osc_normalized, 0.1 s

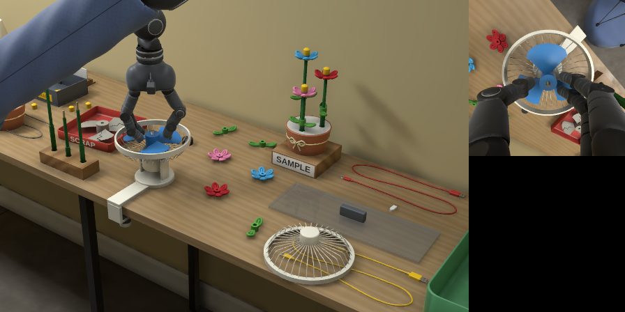R 471 -582 131, 0 0 -100, -16 99 0, 42, tips 0 -33 177, 15 32 178, -15 31 178. Base. Camera -1004 -922 903, 87 9 -49, 11 -99 1

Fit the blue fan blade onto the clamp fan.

[0.008, -0.001, 0.070, 0.000, 0.000, 0.000, 0.39, 0.000, 0.000, 0.000, 0.000, 0.000, 0.000, 0.000, 0.000, 0.000, 0.000, 0.000, 0.000]
